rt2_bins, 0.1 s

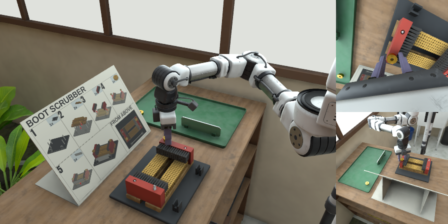R 657 97 106, 0 0 -100, -65 76 0, 36. Base. Camera 203 733 729, 48 -68 -55, -82 -57 -2

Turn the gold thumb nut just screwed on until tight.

0 128 128 128 128 128 128 255 128 128 128
